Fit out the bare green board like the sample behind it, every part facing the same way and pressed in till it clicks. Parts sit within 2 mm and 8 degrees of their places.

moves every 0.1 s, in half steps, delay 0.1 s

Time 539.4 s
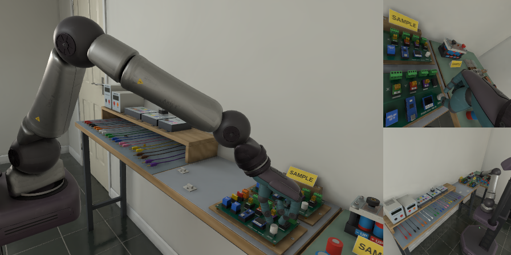C514 R553577365504600498600496492002t515534624i516559626m507543574r490540566l479539559e444489376

R498500500502498500500i501494500
Rt500503500i501495499
Rt499503500i500496499
Rt500503501
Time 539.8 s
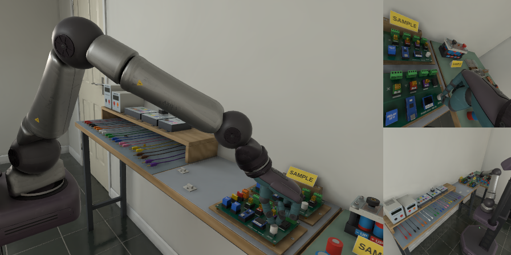C514 R553578365503600499600497493000t515537624i517552625m507543574r490540566l479539559e444489374

Rt500504500
Rt500505500i500499500
Rt500504499i500496499m500500499
Rt501508497i502491497m500500497r500500498l500501498
Rt500505498i501494498r500500497l500500497
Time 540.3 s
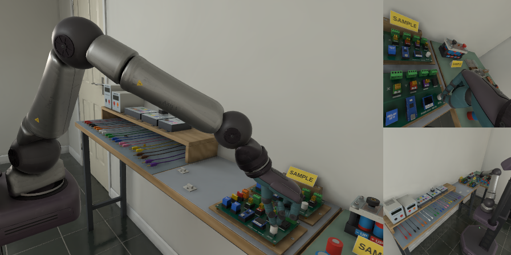C514 R553578365503600499600497493000t515540625i516552626m507543574r490540566l479539559e444489374

Rm500500497r500500497
R496500502m500500497r500500497l500500498
R496502502r500501498
R496504500t501504499m500500498r500501498l500501499
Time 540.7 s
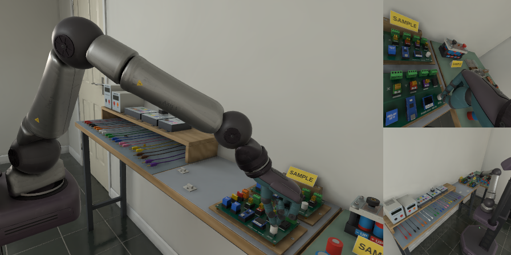C514 R553578365503600499600497493000t515540624i517551625m507543570r490540563l479539556e444489374

R496504500l500501499
R496504500i501496499
R496506502
R496508500500500502500
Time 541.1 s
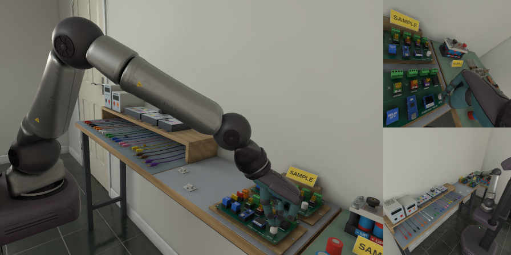C514 R553579365503600499600497493000t515540625i517551626m507543568r490541561l478540555e444489374

R496514500i501495498
R496518500
R494524501502500504500t500505498
R492528501
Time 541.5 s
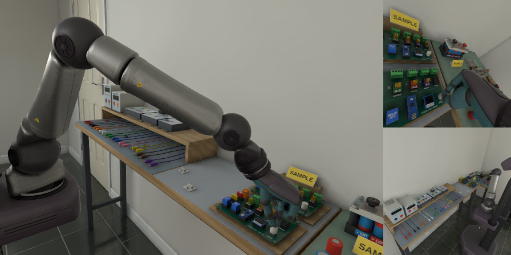C514 R553579365503600499600497493000t515540625i517552626m507543568r490541561l478540555e444490374

R492532501
Rt501504499
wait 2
R496512502500500502500
R498496502
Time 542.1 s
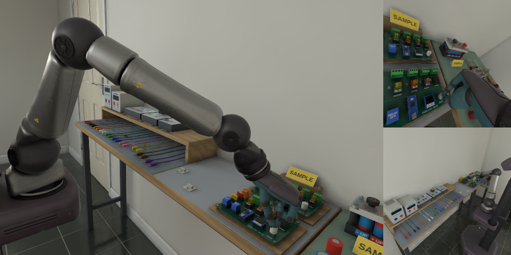C514 R553579365503600500600497493000t515541624i517552626m507543568r490541561l478540555e445490374

R498494502
R498494500500500500500
hold
R498496500
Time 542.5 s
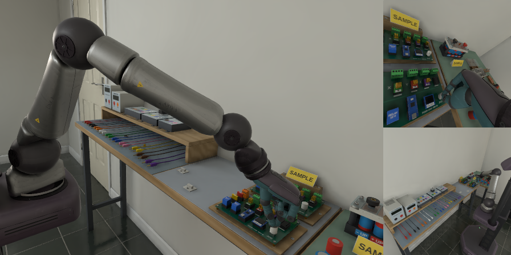C514 R552579365502600500600498493000t515541624i517552626m507543568r490541561l478540555e444490374

hold
hold
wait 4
R486486519t500503499i500496499
R470474541t500498500i499502500m500500502r500500502l500500502
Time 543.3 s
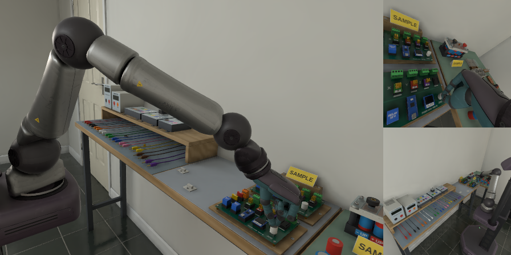C514 R552579365503600500600497493000t515541624i517552626m507543568r490541561l478540555e444489374

R444476579t500493500i498508500m500500505r500499504l500499504
R423486607500502500500t500492500i498510500m500500506r500499505
R411498628500502500500t500493500i499508500r500500502l501499503
R407502634r500500501
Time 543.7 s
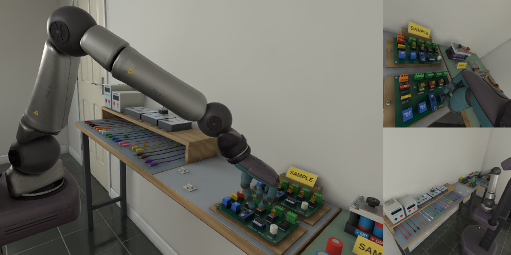C514 R543575379503600500600497492003t515534624i516560626m507543574r490540565l478539559e438483382

R406504636500502498500
R407504634i500501500e430470576
R407502634500502500500e429476567
R407502634500502500500e430482557
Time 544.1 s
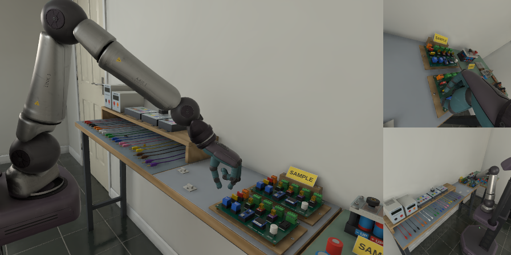C514 R527576403504600499600496491006t515531624i515562625m507543575r490540566l479539560e426476398

R406502636500504500500e435486546
R406504636
R407504634
R407504634502502500500
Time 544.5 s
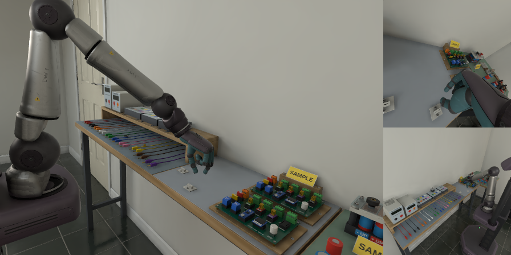C514 R510577427504600499599496489006t515531624i515562625m507543575r490540566l479539560e414473406

R407504634
R406504636502504500500
R407504634
R409502634500502500500
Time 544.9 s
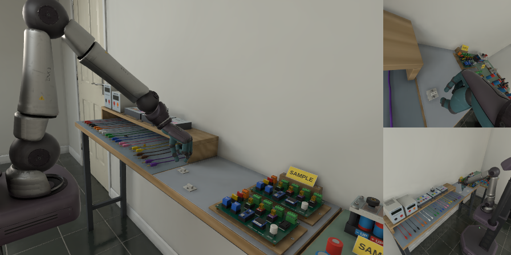C514 R494578451505600499599495488006t515531624i515562625m507543575r490540566l479539560e408473409

R409504634500502500500
R407504634500502500500
R407504634
R407504634500502500500
